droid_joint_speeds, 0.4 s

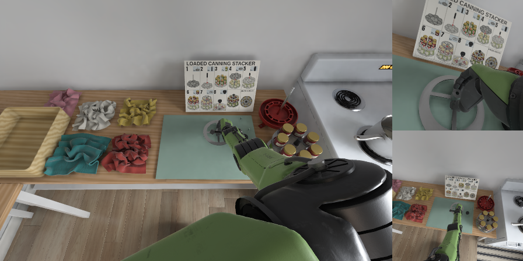R joints 27 17 20 -4 43, 560 -377 31, 25 14 -96, 76 -65 10, 31, tips 15 24 125, 24 70 126, 6 70 125, -10 41 66. Torso joints 943. Base. Head -25 57. Camera 113 -30 885, 49 -23 -84, -42 -91 0

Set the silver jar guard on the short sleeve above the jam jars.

[-0.01, 0.00, 0.01, -0.01, 0.00, 0.95, 0.000, 0.011, 0.000, 0.000, -0.014, 0.000, 0.000, -0.001, 0.000, 0.000, 0.000, 0.000, 0.000, 0.000, 0.000, 0.000, 0.00, 0.00]
